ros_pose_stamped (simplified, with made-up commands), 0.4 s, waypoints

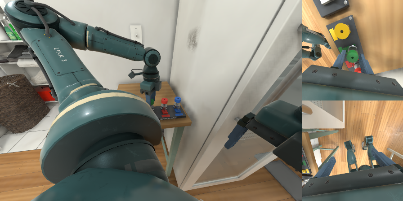R 283 56 167, 0 0 -100, 0 -100 0, 110. L 237 443 80, 0 0 -100, 76 65 0, 42. Base. Head 65 36. Camera 66 79 379, 34 73 -59, 90 -43 0
right_pose: {position: {x: 0.2826, y: 0.0563, z: 0.1672}, orientation: {x: 1.000, y: 0.000, z: 0.000, w: 0.000}}
right_gripper: {position: 0.1100}
left_pose: {position: {x: 0.2371, y: 0.4426, z: 0.0795}, orientation: {x: 0.420, y: 0.907, z: -0.001, w: 0.002}}
left_gripper: {position: 0.0419}
base: {forward: 0.0000, left: 0.0000, turn_left: 0.000}
head: {pan: 1.130, tilt: 0.630}

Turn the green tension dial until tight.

right_pose: {position: {x: 0.2827, y: 0.0563, z: 0.1671}, orientation: {x: 1.000, y: 0.000, z: 0.000, w: 0.000}}
left_pose: {position: {x: 0.2370, y: 0.4428, z: 0.0795}, orientation: {x: 0.423, y: 0.906, z: -0.001, w: 0.002}}
left_gripper: {position: 0.0279}
base: {forward: -0.0002, left: 0.0001, turn_left: 0.000}
head: {pan: 1.129, tilt: 0.630}
